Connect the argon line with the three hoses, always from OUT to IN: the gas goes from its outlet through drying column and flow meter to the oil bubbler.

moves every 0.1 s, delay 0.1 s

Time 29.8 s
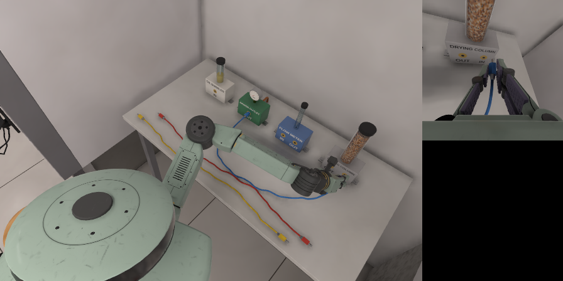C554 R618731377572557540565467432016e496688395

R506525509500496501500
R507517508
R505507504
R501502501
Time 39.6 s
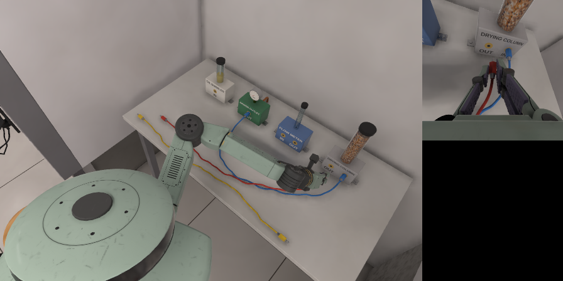C554 R608738387567562540569468435015e485689400

R512507514500499500500
R506503507
R502501502
hold
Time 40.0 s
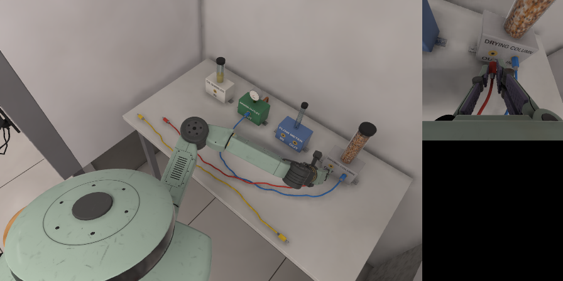C554 R611740391567562541569468435015e486691400

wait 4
R501499502500498500500
R504499505500496499500
R507499508
R508500509
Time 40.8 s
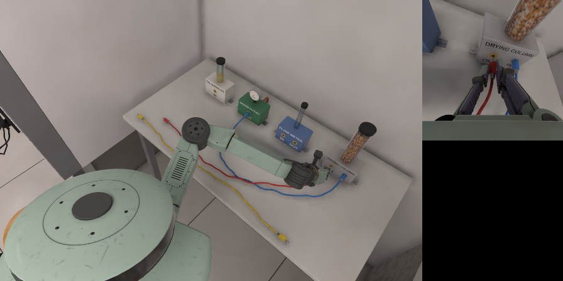C554 R612740393566561543571467438015e488692399

R505500506
hold
hold
R503500505501499499500
R504500508502498499500
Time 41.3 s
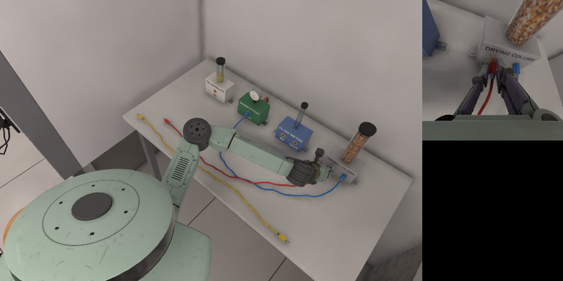C554 R613740394566562543571467438015e489692399

R504500509502498499500e502498499
R504500511502498498500
R505499512
R505499513
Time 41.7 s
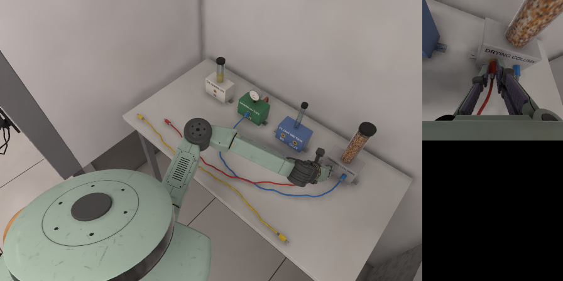C554 R614740395566561544571467438015e490692399

R504500511502498499500
R502500509
R501500506501499499500
R501500502500500500500
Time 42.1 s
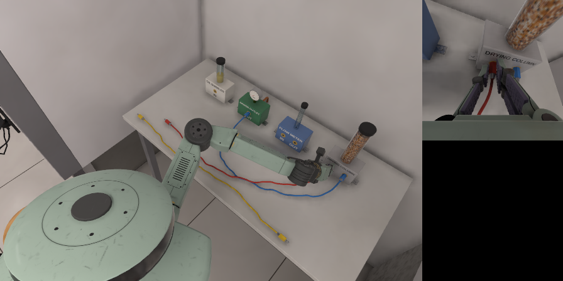C554 R615740396566561544572467438015e490692399

R500500500500500501500
R499501499500501501500
R499501499
hold
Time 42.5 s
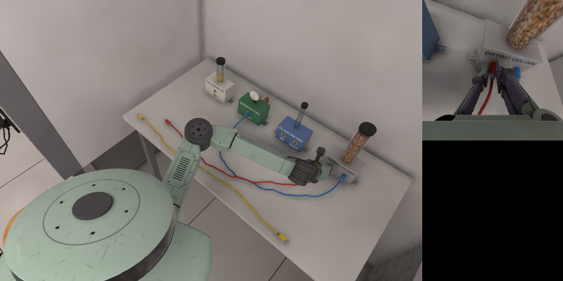C554 R615740396566561544571467438015e490692399

hold
R499500500500500500510
R498499500500500500509
R492494500
R485488501
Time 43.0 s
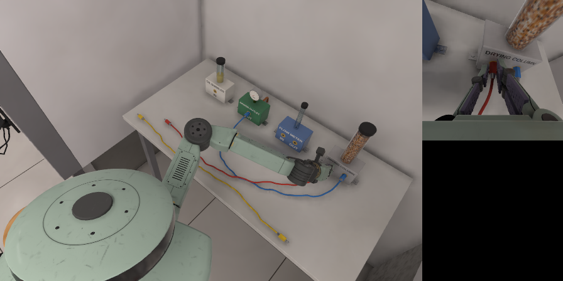C554 R614740396566561544571467438023e488692399

R473486504
R462487509e460486506
R453488513e451486505
R445489515e442489503
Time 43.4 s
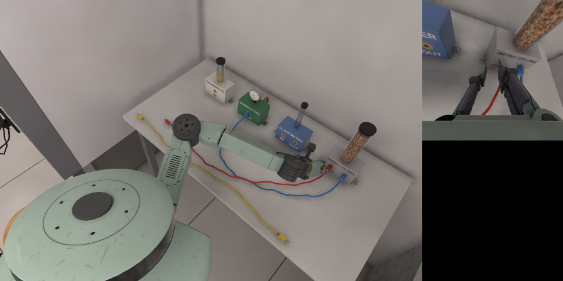C554 R600734398566561544571467438024e472686402

R443492517e438493500
R443494518499499500500e438494495
R442495519499494501500
R442496520500489501500
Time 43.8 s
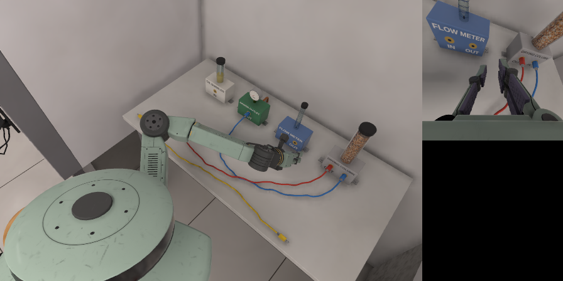C554 R575730406566561545572467439024e445684400

R443498521500484500500e458495487
R442499522500481500500e462492485
R441499522501478501500e468493486
R441500522501476501500e473504490
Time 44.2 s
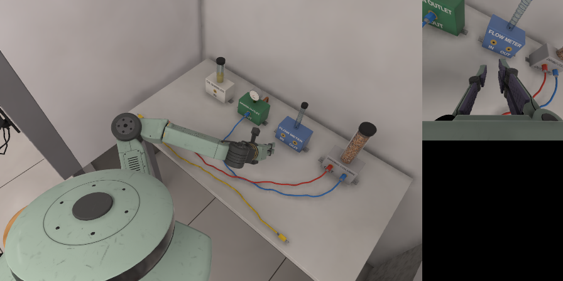C554 R550729415553561560585467458024e428681394

R441501522500474500500e477512493
R443502522500473500500
R444502522501473501500
R442502522501473501500
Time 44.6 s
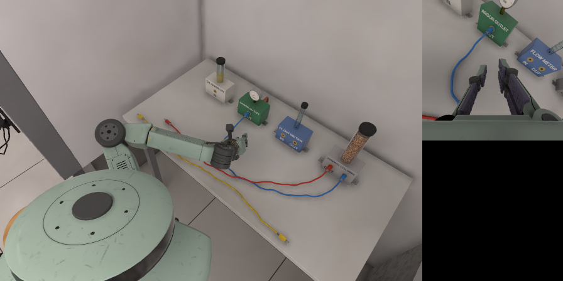C554 R524729424527560575594467493024e418684390

R443503522500473501500
R442504522500472501500e491494492
R442505522501473500500e489495491
R441506522501474500500
